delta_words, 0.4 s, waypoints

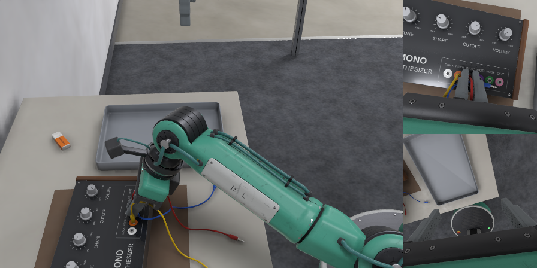R -29 429 942, 0 100 0, 9 0 100, 110. L -129 660 566, -45 89 0, 0 0 100, 7. Camera 732, 0 64 76, 100 0 0

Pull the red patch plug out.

R right 0 tipaway 0 L up 15 away 1 tipaway 0 close 6
